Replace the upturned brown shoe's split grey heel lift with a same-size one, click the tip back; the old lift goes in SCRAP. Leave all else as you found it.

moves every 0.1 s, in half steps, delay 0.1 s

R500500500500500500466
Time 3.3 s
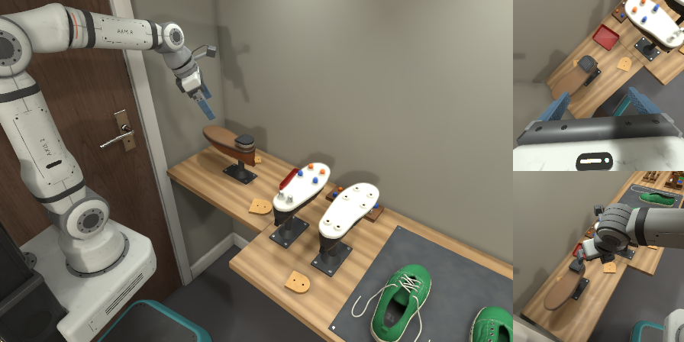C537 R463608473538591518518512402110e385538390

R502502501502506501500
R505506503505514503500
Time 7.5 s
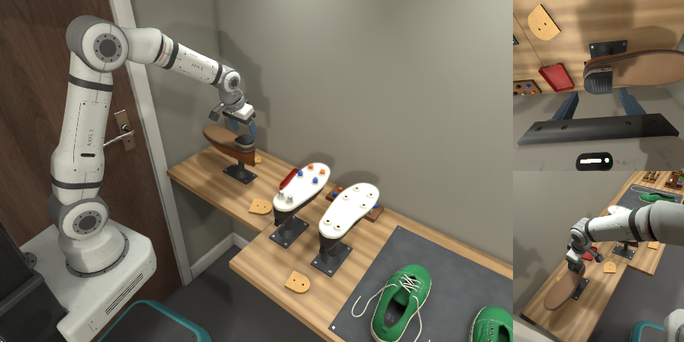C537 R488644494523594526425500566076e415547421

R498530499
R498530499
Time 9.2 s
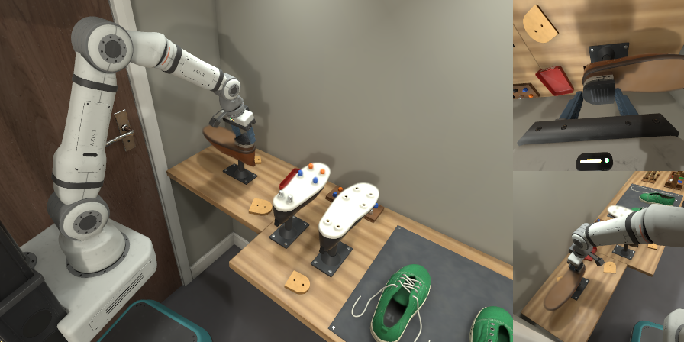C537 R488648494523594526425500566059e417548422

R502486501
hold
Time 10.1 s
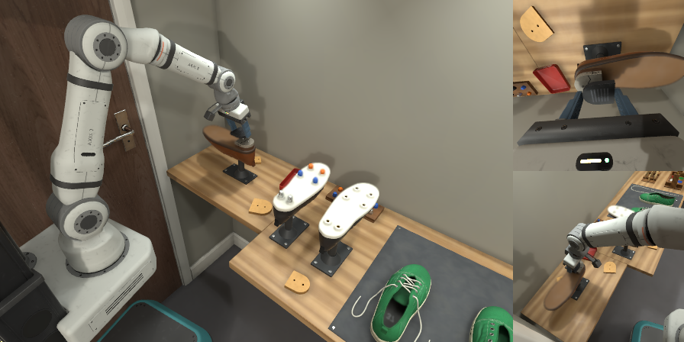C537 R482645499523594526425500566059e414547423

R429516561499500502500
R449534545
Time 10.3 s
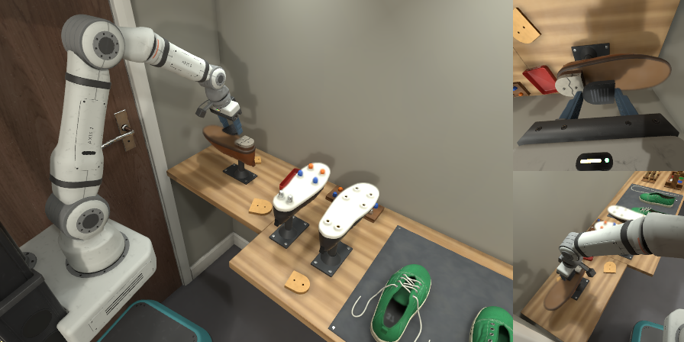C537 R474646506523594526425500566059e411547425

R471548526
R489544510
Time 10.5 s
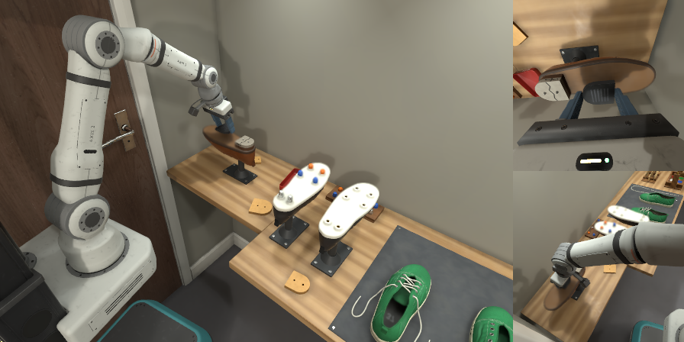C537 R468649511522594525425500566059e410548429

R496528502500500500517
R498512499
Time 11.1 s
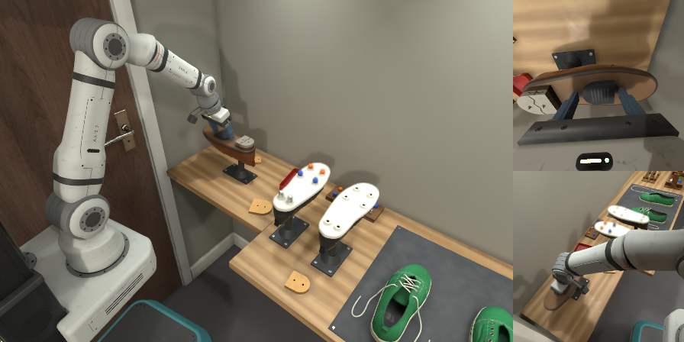C537 R467656513522594525425500566076e412550432

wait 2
R500486500
R504470498
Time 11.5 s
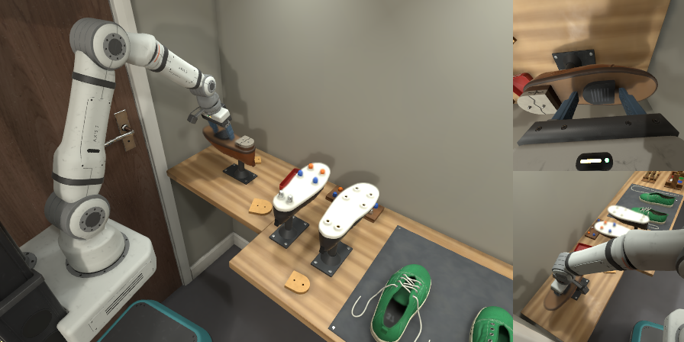C537 R467656513522594525425500566076e412550432

R511448490
R523440479
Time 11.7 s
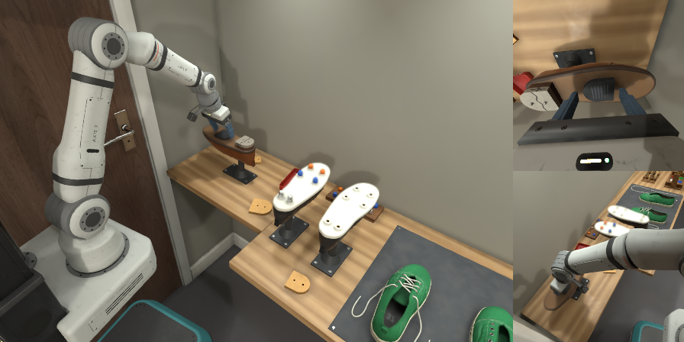C537 R467653512522594525425500566076e411549431

R546458459
R567488441503500499500
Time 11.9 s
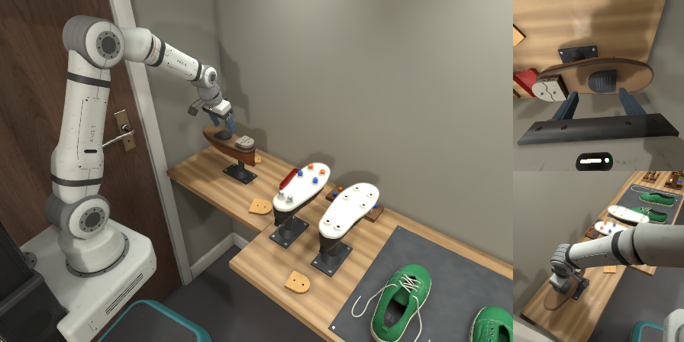C537 R469646511522594525425500566076e410548428

R575504437
R567504441
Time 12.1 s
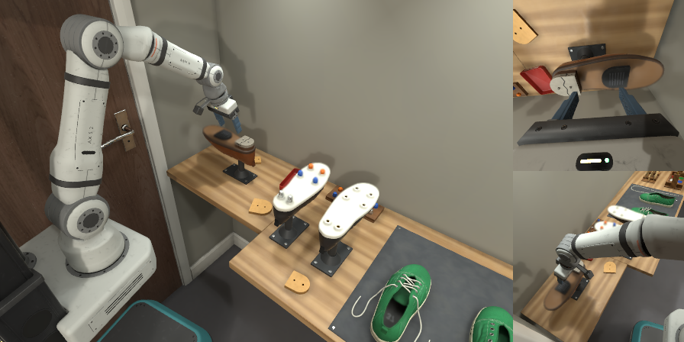C537 R476645504522594526425500566076e412547425

R550502456
R533502471
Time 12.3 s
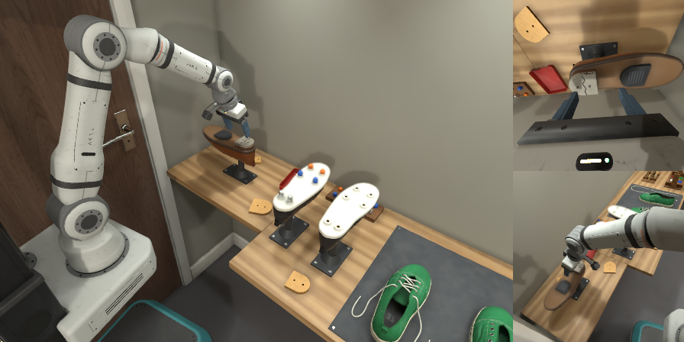C537 R484645498522594526425499566076e414547422

R514500485
R503500495
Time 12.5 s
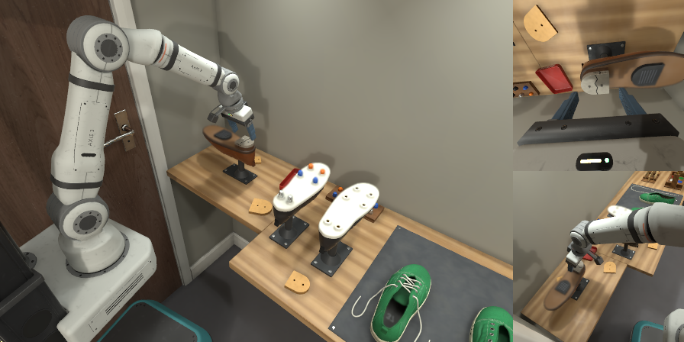C537 R487645495522594526425499566076e416547421

hold
hold
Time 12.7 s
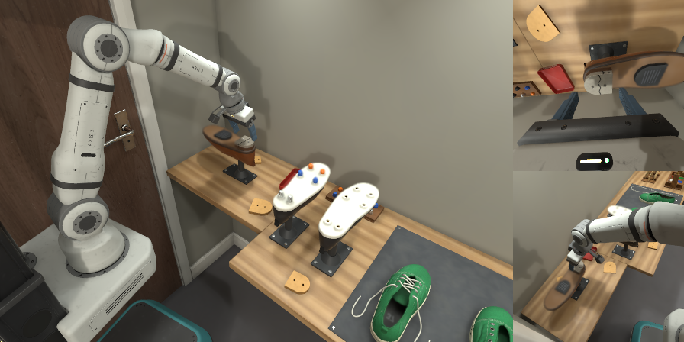C537 R488645494522594526425499566076e416547421

R499514502
R499528502
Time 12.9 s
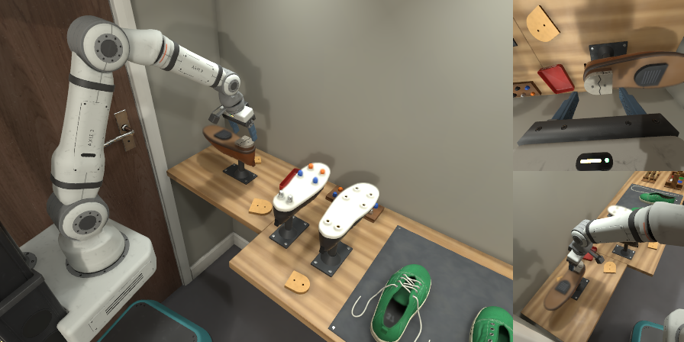C537 R488646494523594526425500566076e416547421

R502536501
R502532501
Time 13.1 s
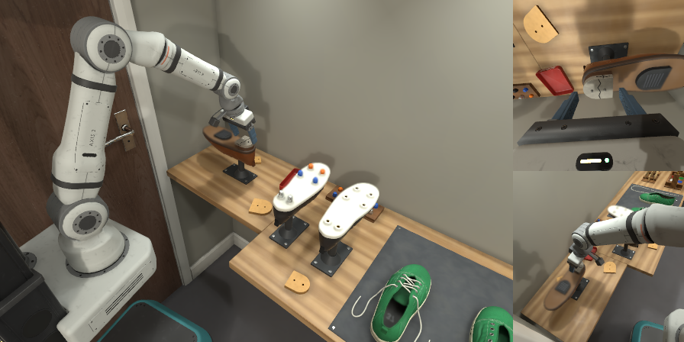C537 R488649494522594526425500566076e417548422

R498520499
hold
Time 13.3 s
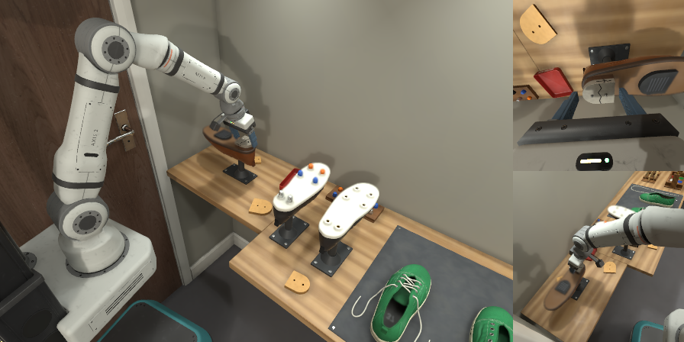C537 R488653494522594526425500566076e418549424

hold
R500498500500500500475
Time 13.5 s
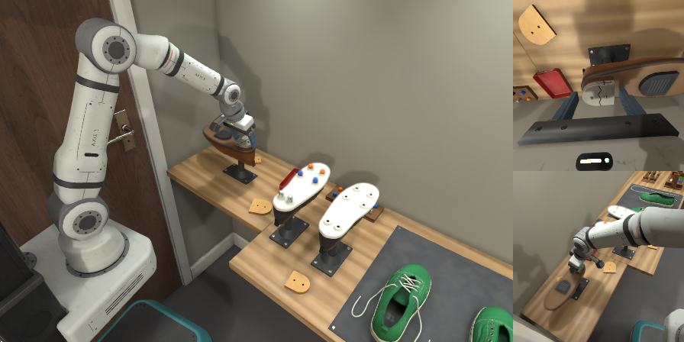C537 R488653494523594526425500566076e418549424

hold
hold
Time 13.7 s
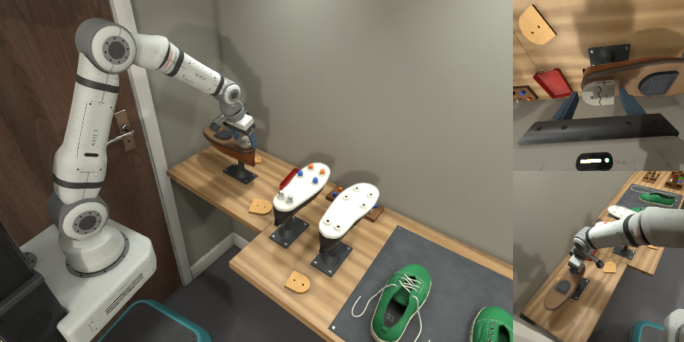C537 R488653494523594526425500566073e418549424

hold
R500500500
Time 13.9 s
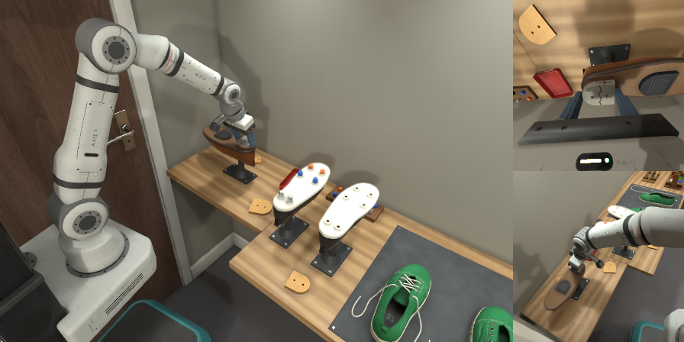C537 R488653494523594526425500566060e418549424

hold
R500498500
R500488500
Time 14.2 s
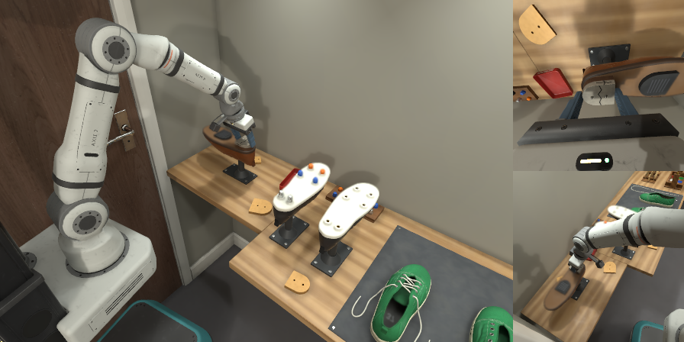C537 R488653494523594526425500566059e418549424

R500478500
R501472498
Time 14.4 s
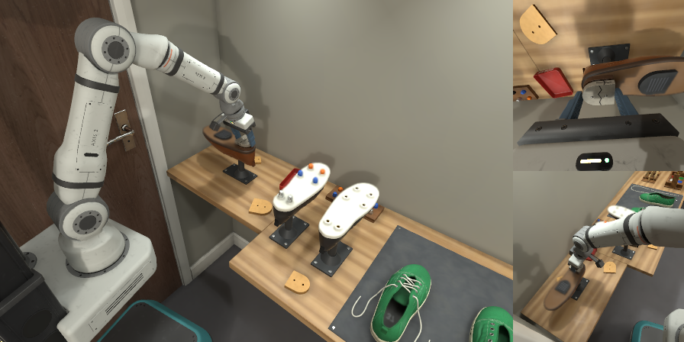C537 R488651494522594526425500566059e418549423

R501474498
R500484500
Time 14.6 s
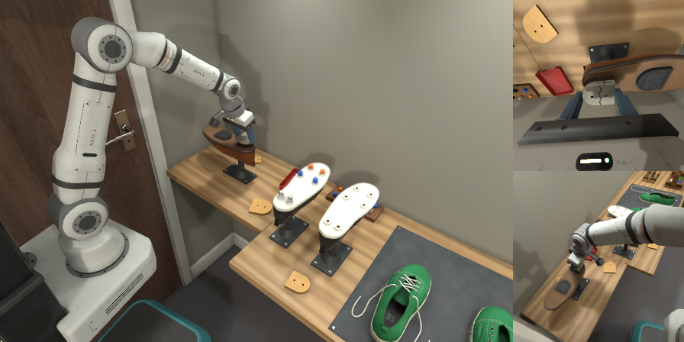C537 R488649494522594526425500566059e417548423

hold
hold
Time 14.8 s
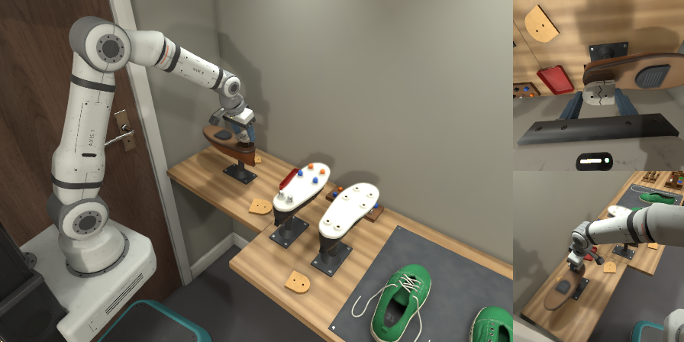C537 R488647494522594526425500566059e416548422

hold
R501484498
R509470497500504500500
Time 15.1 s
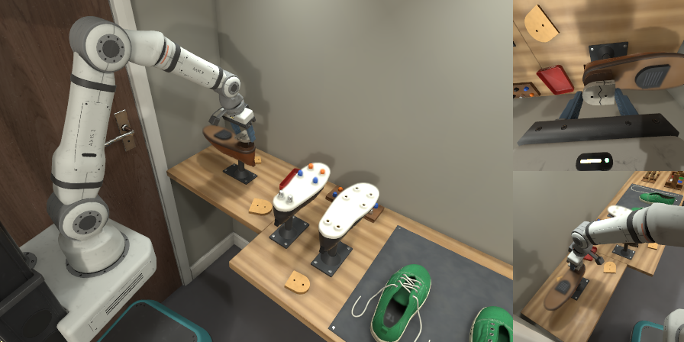C537 R488647494523594526425500566059e416548422

R537474491500514500500
R568492484499526502500
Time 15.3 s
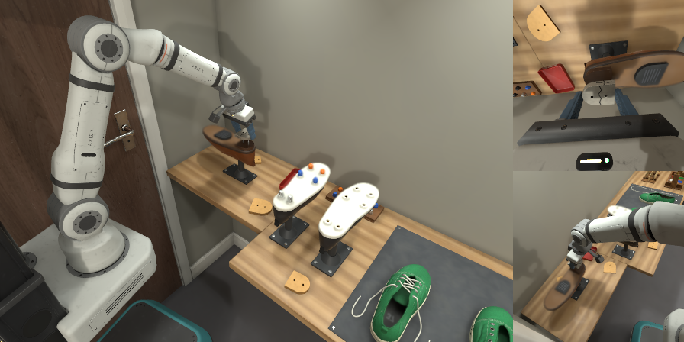C537 R489644494523594526425500567059e416547421

R590518480498534503500
R594534478497536501500
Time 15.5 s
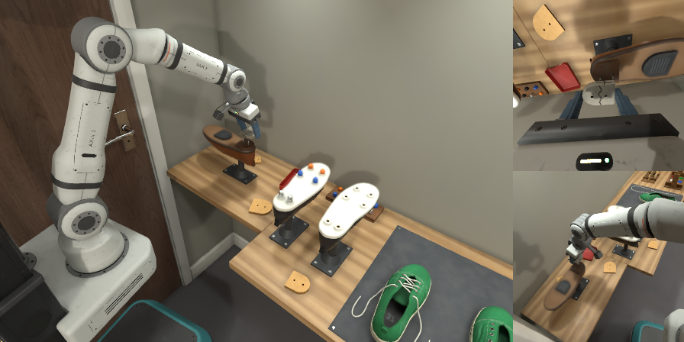C537 R495643492524594524432499573059e419548422

R595544479498536499500
R595546479499538497500
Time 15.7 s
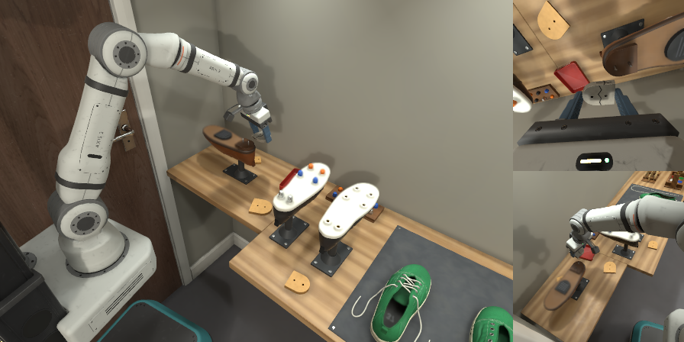C537 R506646490526595519442499581059e425552425

R594550478499536497500
R588556479499534497500
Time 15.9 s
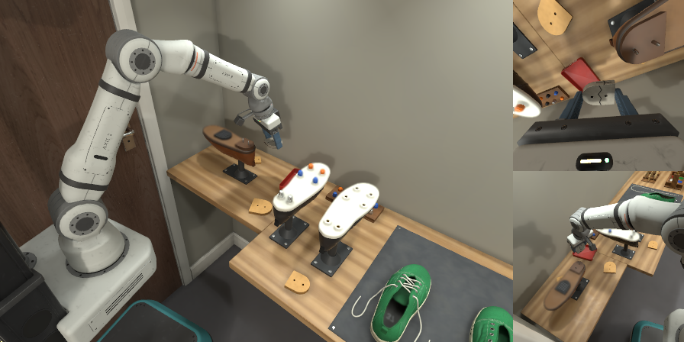C537 R516651488529595515454500589059e432557428

R577570481501530498500
R566582483502526497500
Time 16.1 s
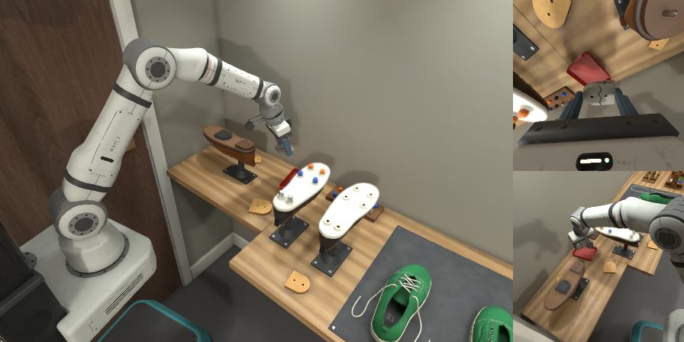C537 R525657485531594511466500594059e439562430

R546590487502518497500
R529590493499512497500
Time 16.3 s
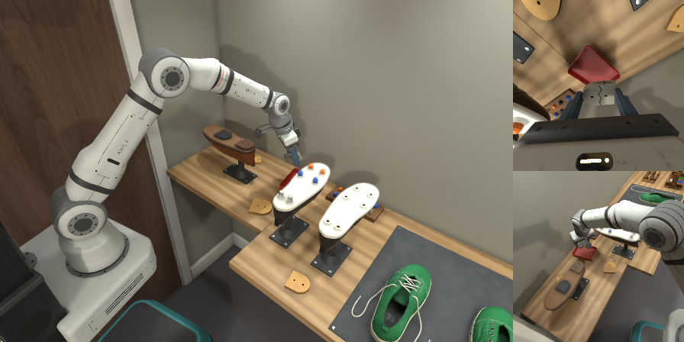C537 R533666483532594509475500597059e445568432

R513572499
R504546501
